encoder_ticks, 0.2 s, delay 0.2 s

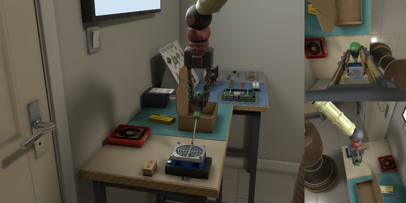R joints 18 1 53 79 -8 44 -120, 562 -193 179, 3 -11 -99, -95 -30 0, 32. Torso joints 253. Camera 104 754 506, 54 -78 -30, -83 -56 -3
2247,2061,2646,2943,1963,2548,687,32,253

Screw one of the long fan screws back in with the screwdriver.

2245,2069,2658,2947,1962,2521,694,19,253
